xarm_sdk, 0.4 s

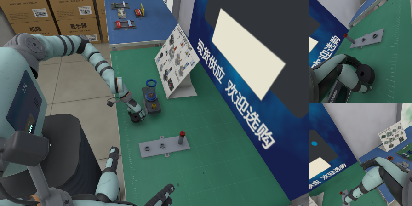R 363 -303 528, 44 75 -48, 71 -63 -33, 81, tips 13 -10 103, 18 89 104, 3 90 105. L 407 184 37, 0 0 -100, -81 58 0, 48, tips 12 -8 104, 20 -69 105, 5 -68 105. Base. Camera 352 -412 801, 17 65 -74, 98 -22 3
right.set_servo_cartesian([363.0, -303.4, 528.2, -145.6, -54.2, 19.3])
right.set_gripper_position(850)
right.move_thumb(12.6, -10.3, 103.3)
right.move_index(17.8, 89.0, 104.3)
right.move_middle(3.4, 89.6, 105.3)
left.set_servo_cartesian([407.3, 184.2, 37.0, -179.9, 0.4, -125.5])
left.set_gripper_position(506)
left.move_thumb(12.4, -8.0, 104.4)
left.move_index(19.7, -68.8, 104.9)
left.move_middle(5.4, -68.3, 105.0)
base.move(0.0, 0.0, 0.0)

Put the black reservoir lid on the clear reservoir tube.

right.set_servo_cartesian([362.8, -303.5, 528.3, -145.5, -54.1, 19.2])
left.set_servo_cartesian([415.0, 190.5, 104.8, -180.0, 0.3, -110.5])
left.set_gripper_position(351)
left.move_thumb(13.5, -20.1, 103.4)
left.move_index(19.3, -62.4, 104.6)
left.move_middle(5.4, -63.3, 104.0)
